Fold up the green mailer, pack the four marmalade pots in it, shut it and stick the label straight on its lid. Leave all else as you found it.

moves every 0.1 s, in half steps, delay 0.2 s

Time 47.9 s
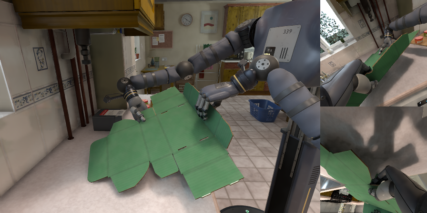C519 R481572416543505410522596516001t515537625i521553626m504552626r488551622l472552609e529532484 L534556394480595523597522495000t514459623i519445625m502450625r488454621l473449609e607561328

R498494494486492533500i499483492r501495497 L500518502496500500500t495474487i496513494
R498496496486492533500t502529486i497481491m500490495r501495497 L500518502496502500500
R500498496486494535500t501528486m500491495 L498518502494502500500i499515493m501507496
R502498496486494535500r499500500 L498520502
R504498496486494535500 L498522502496500502500
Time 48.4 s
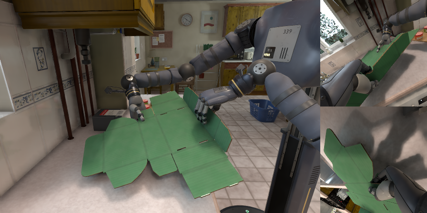C519 R479570415548508413489599504000t517540623i519554626m504550625r488545620l472549609e534536491 L534561395480596519598521493000t516459624i521445625m505450625r488455620l473449609e608561328

R506500496488494533500t501527486m501493496r500499500 L498522502496500502500
R508502498488494533500 L498522502496502500500
R510504499486494535500 L498524502496502500500
R510504499486494535500t499526487i499478489r500499500e528518528 L496524502496500502500
R512506499488494535500 L496524504496500502500
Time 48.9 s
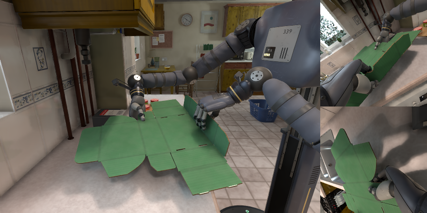C519 R480570415549514414457590491000t518541623i520555626m505549625r488544620l472549609e540541497 L534567395481597515598520491000t516460624i521445625m505450625r488454620l473449609e611562328

R516508501488494535500 L496526504496500502500
R518512501488494535500 L496524502496500502500
R520512499488496535500 L496524502496500502500
R522514499488496535500t497524488i499476489 L496526502496502502500
R522518501488496535500 L494526504
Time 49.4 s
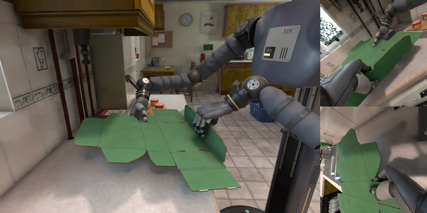C519 R482572416546521414431569480000t519542623i520556626m505549624r488544620l472549609e548547503 L534574395481598510598520490000t515460624i521446625m505450625r488454620l473449609e613563329

R524520501488494535500 L492526504498500502500
R526522500488494535500t495523489i498474488m499494497 L492526504496500502500e500502500
R528524500488496535500 L492526504496500504500
R530528500488496535500 L492524504498502504500m499506497r501502499
R530530500490496535500 L492524506498502504500
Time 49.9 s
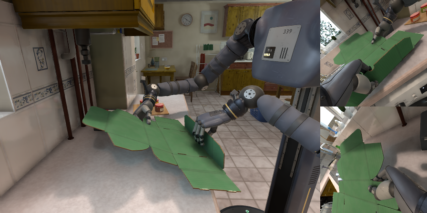C519 R485576417539526412412539472000t520543623i521557627m504548624r488544620l472549609e559554506 L534583396482598506598519489000t515461624i521446625m505451625r488454620l473449609e615563329

R532532498490496535500t493522489i498475489m501497498 L492524506498500504500
R534534500490496535500t492522489i498473488 L492524506498500504500
R528530498493496524500i498472487m501496498 L492524504
L492522504
R508508492498498502500 L494524502t505470485m501507496r500501499
